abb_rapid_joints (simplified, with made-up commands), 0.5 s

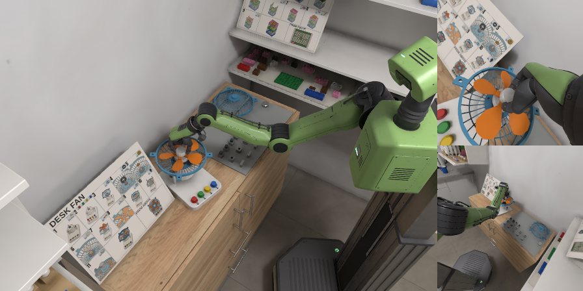R joints 47 3 68 -78 4, 712 -188 987, 0 0 -100, 100 -9 0, 20, tips 15 22 124, 15 71 125, 6 43 65, -10 41 58. Torso joints 756. Base. Camera 508 720 2041, 4 -67 -74, -100 -7 1
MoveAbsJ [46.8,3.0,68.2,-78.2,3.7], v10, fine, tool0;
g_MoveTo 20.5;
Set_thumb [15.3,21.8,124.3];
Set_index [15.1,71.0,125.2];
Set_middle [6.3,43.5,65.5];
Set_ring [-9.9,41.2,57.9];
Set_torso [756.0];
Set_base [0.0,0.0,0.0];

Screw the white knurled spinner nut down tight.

MoveAbsJ [46.9,3.0,68.3,-78.2,3.7], v10, fine, tool0;
g_MoveTo 28.6;
Set_thumb [11.8,16.5,124.5];
Set_index [18.8,75.9,125.5];
Set_middle [6.3,44.6,66.5];
Set_ring [-9.9,41.7,59.4];
